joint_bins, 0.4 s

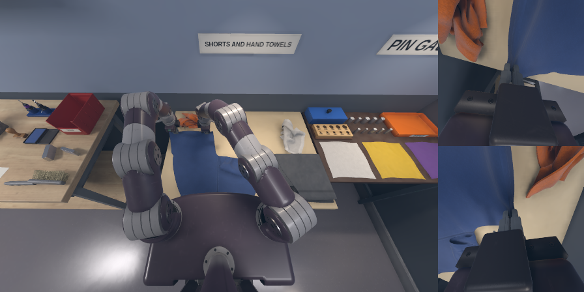R joints -29 75 -12 68 -8 40 -55, 572 75 892, 18 0 -98, 98 0 18, 6. L joints 10 52 17 73 3 28 -102, 575 271 891, 18 0 -98, -98 0 -18, 7. Torso joints 761. Base. Head 0 58. Camera 13 2 1623, 53 0 -85, 0 -100 0

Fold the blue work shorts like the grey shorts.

122 93 133 168 125 118 137 19 130 91 137 162 130 121 124 20 128 128 128 128 128 128
